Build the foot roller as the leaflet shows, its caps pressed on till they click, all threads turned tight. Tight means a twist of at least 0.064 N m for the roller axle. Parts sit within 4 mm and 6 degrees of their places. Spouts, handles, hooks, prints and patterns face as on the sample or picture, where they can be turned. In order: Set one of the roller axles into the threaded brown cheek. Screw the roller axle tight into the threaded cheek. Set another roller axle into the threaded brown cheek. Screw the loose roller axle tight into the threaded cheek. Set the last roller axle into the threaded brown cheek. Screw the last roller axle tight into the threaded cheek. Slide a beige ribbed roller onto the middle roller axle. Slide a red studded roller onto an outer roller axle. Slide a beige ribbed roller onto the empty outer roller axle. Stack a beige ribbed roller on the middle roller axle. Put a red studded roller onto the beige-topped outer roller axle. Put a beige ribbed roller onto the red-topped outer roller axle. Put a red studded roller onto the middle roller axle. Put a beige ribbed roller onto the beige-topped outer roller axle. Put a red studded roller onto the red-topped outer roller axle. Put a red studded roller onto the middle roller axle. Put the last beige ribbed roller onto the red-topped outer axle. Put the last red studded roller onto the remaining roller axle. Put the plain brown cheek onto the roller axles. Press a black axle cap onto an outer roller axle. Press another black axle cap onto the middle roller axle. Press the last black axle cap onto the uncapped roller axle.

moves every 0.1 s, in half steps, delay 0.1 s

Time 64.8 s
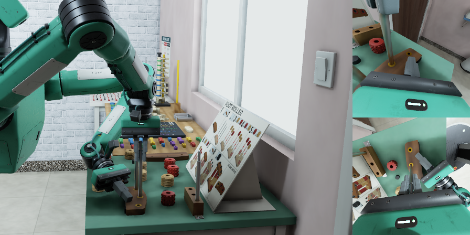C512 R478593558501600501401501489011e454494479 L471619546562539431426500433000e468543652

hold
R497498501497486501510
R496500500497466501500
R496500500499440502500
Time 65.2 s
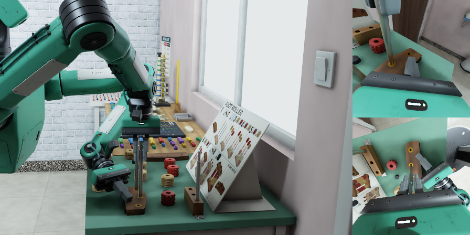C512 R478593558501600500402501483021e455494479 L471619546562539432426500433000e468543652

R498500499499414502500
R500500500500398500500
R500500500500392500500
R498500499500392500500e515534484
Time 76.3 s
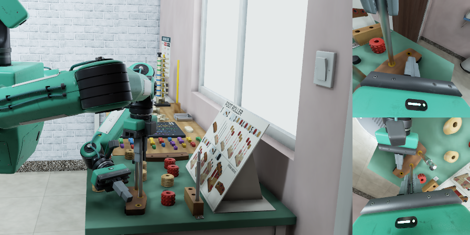C512 R478594558500600501559500581011e466526467 L471619546562539432426500433000e468543652

R497498497498612499500
R497500497498614499500e495476507
R497500497498614499500
R497500497497614501500
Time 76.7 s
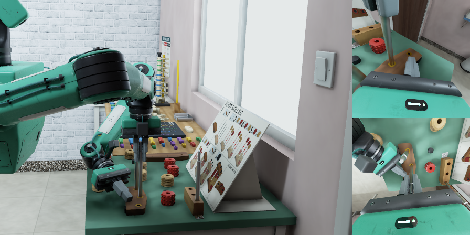C512 R478593558501600501599499513011e464521468 L471619546562539432426500433000e468543652

R497500497497614501500e495476509
R497500497499612502500
R497500497499610502500
R497500497499590502500e496480509
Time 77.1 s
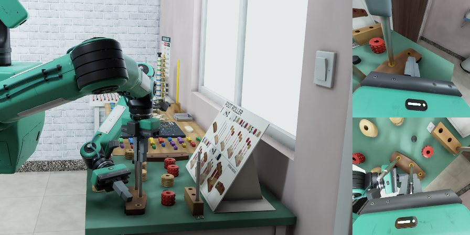C512 R478593558501600501577500436011e463516469 L471619546562539431426500433000e468543652

R497500497499570502500
R496500499499560502500
R496500499499556502500
R496500499499556502500
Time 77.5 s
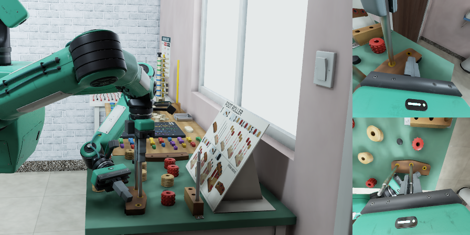C512 R478593558500600500536500407011e462512470 L471619546562539431426500433000e468543652

R496500499500556500500e495484509
R498500499498558499500
R498500499498558499500
R498500499498556499500
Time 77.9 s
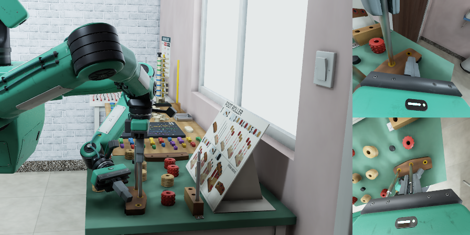C512 R478593558500600500496500400011e461509472 L471619546562539431426500433000e468543652

R498500499498556499500
R498500499498556499500
R499500497498554499500
R499500497498534499500e496486509
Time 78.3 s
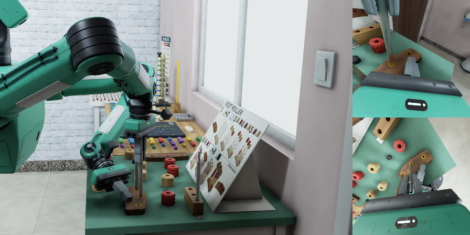C512 R478594558500600500457501410011e460506473 L471619546562539432426500433000e468543652

R499500497500514500500
hold
hold
R498500499
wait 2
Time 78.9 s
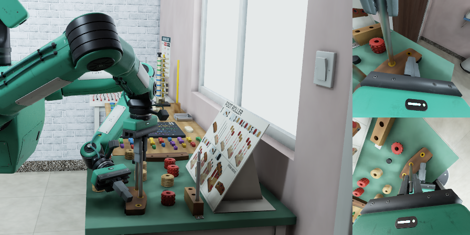C512 R478594558500600501447501415011e459504474 L471619546562539432426500433000e468543652

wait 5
R498498499500500500519
hold
hold
R500500500
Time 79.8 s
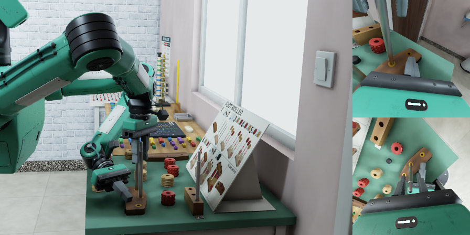C512 R478593558500600501447501415030e459504474 L471619546562539432426500433000e468543652

hold
R500484500500486500500
R498456499499464502500
R503432497497442501500
R508420495497426501500
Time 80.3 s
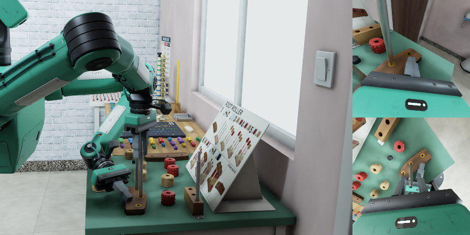C512 R478588558500600500462500407030e459504473 L471619546562539432426500433000e468543652

R526432488500416500500
R548456482502412501500e503522480
R566482474499410502500
R573492470499410502500
